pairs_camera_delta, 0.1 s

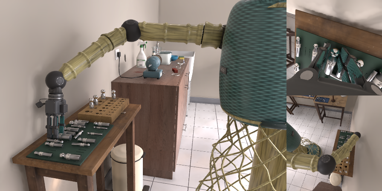R -387 166 1035, -3 100 7, 22 -6 97, 32. Camera 510, 0 -95 -31

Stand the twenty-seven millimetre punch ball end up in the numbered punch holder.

position x=+1 y=+0 z=+0 grip=-32
